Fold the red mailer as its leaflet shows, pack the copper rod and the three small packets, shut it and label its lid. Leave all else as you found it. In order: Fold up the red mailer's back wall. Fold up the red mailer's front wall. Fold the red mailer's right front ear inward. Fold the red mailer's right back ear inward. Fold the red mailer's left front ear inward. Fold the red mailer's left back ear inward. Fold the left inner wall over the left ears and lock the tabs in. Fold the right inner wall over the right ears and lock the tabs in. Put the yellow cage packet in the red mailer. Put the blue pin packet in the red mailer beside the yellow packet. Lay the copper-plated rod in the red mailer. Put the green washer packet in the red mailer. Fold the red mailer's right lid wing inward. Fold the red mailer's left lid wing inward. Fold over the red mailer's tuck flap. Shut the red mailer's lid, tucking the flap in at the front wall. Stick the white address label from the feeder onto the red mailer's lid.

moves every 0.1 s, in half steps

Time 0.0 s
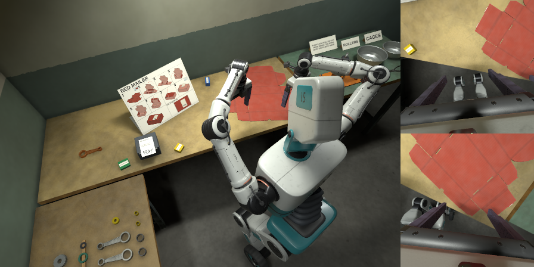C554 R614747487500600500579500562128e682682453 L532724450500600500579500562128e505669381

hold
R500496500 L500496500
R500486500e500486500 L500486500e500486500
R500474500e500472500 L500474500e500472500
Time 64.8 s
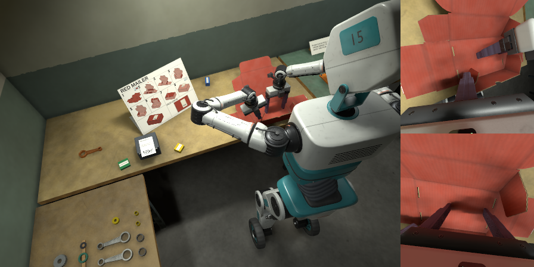C554 R596774493503599490596500529099e659680473 L571764471538590522588457523000e490681411

L553522483507502477500
L533518481505502485500
L494502500499500502500
L454484521495498517500
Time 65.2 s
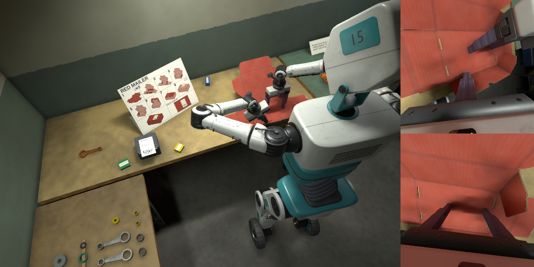C554 R596774493503599490596500529099e659680473 L578767468546585524583449520000e490685409

L425476521491496529500e502458507
L407478511487496536500e503452505
L398486517487496536500
L398494531489496534500
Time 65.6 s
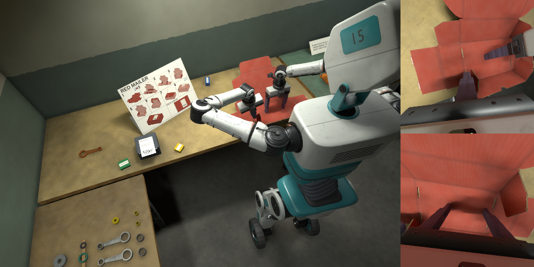C554 R596774493503599490596500529099e659680473 L562762471528594519591468525000e490677410

L404502548493496529500
L411508563499498525500
L418512569501498523500
L423512572502496521500
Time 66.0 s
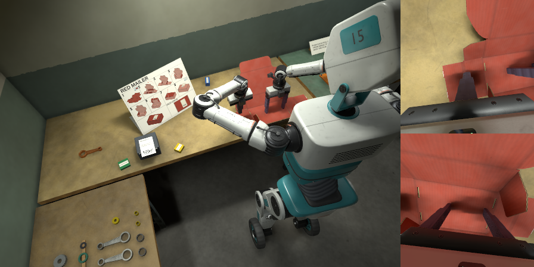C554 R596774493503599490596500529099e659680473 L540762484505599516595490528000e493675415

L435514580502498515500e527500536
L452520586e533510542
L473522588503500497500e535518542
L495524582505502489500e530530537
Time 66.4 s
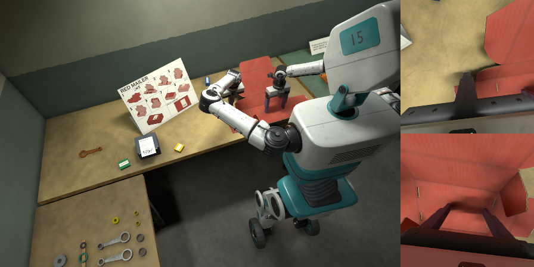C554 R596774493503599490596500529099e659680473 L529766501500599517596495529000e500677424

L527522561510504476500e516532517
L551520531510506468500e498536499
Re494512500 L552514495505504476500e486518483
L542506467499500491500e483504482
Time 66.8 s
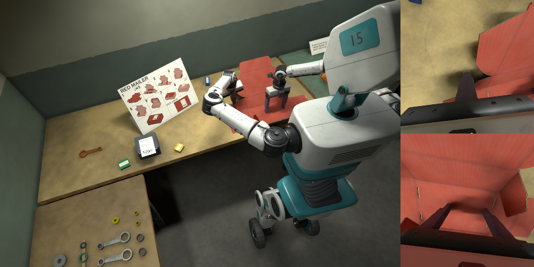C554 R596774493503599490596500529099e659680473 L537769508518596522594477525000e502684425

L533488456496500499500e481482480
L536482446493502502500e481478481
L541478450496500501500e486476483
L542472461499500497500
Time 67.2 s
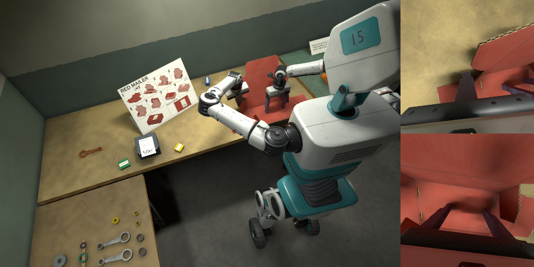C554 R596774493503599490595500530099e659680473 L544764498517596520594478526000e498679421

L553474470501502490500
L563484480503502482500
L569498494505502478500
L569510507505504476500
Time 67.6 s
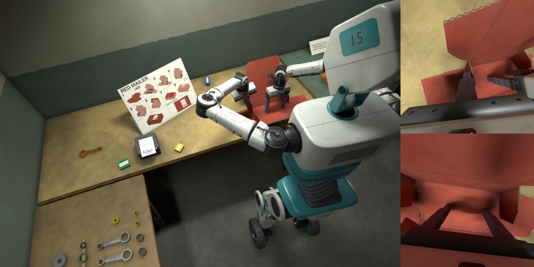C554 R596774493503599490595500530099e659680473 L557760493528593523591467524000e496679419

L564522524508506475500
L551532539508504475500
L535534542507502477500
L518528535505502483500
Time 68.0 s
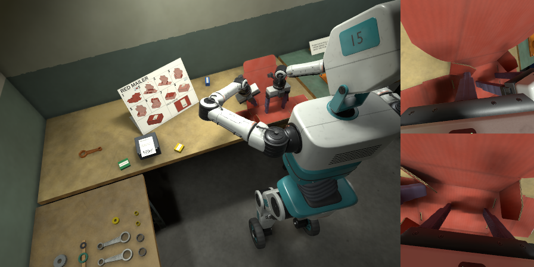C554 R596774493503599490595500530099e659680473 L567765498543587526586452520000e498688421

L493504502500500500500
L470478470494498519500
L442464451489496530500e482436484
L428462442485494535500
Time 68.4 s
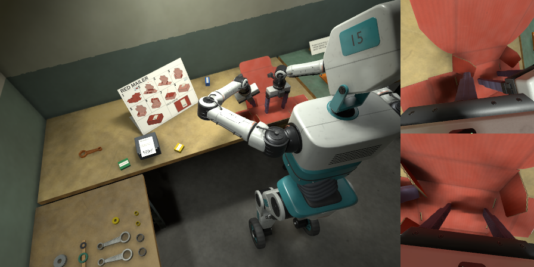C554 R596774493503599490595500530099e659680473 L563762494536590524589459521000e496682419

L435468440486494533500
L453476443485496527500
L473488466489498515500
L488498490
